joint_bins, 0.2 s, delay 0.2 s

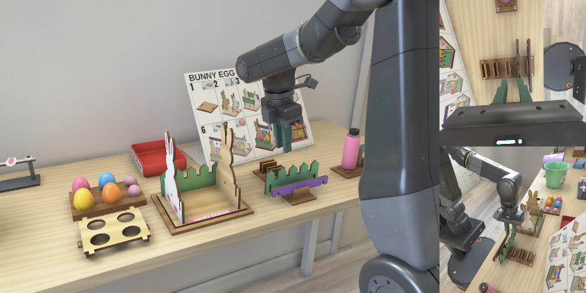R joints -2 25 87 -11 69 96, 518 -85 912, 0 -17 -98, -100 0 0, 22. Torso joints 309. Base. Camera -161 417 1269, 83 -39 -40, -43 -90 1

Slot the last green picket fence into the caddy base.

129 128 128 128 127 128 52 128 128 128 128
